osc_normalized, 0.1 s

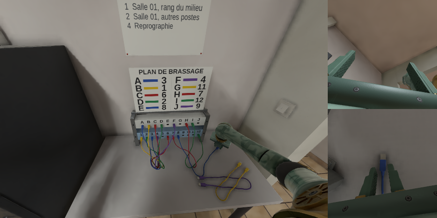R 421 -588 854, 15 -30 -94, -90 -43 -1, 24. L 219 348 1301, 0 -14 99, -90 -44 -6, 110. Base. Head -25 32. Camera 125 -38 1468, 77 -36 -53, -42 -91 0

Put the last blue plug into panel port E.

[0.002, -0.002, -0.018, 0.000, 0.000, 0.000, 0.57, 0.000, 0.000, 0.000, 0.000, 0.000, 0.000, -1.00, 0.000, 0.000, 0.000, 0.000, 0.000]
